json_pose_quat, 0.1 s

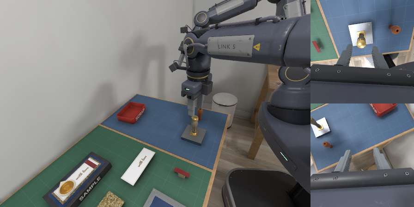R 514 -275 192, 40 42 -82, 72 -70 0, 50. L 484 -7 137, 0 0 -100, -61 -79 0, 45. Base. Camera 549 423 456, 15 -82 -55, -99 -11 -11
{"right": {"position": [0.514, -0.275, 0.192], "rotation": [0.120, -0.878, -0.369, -0.279], "gripper": 0.050}, "left": {"position": [0.484, -0.007, 0.137], "rotation": [0.003, 0.947, -0.322, 0.000], "gripper": 0.045}, "base": [0.000, 0.000, 0.000]}

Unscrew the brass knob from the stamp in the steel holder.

{"right": {"position": [0.515, -0.275, 0.192]}, "left": {"position": [0.485, -0.005, 0.117], "rotation": [0.001, 0.947, -0.322, -0.002], "gripper": 0.037}}
